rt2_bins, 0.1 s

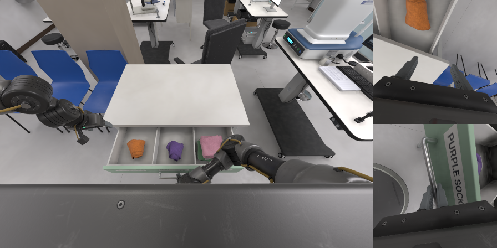R 236 43 699, 61 30 -73, 76 1 65, 11. L 425 412 921, 32 5 -95, -17 98 0, 80. Base. Camera 119 0 1432, 53 0 -85, 0 -100 0

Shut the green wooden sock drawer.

0 133 128 128 128 125 128 255 128 128 128 128 128 128 70 128 128 128
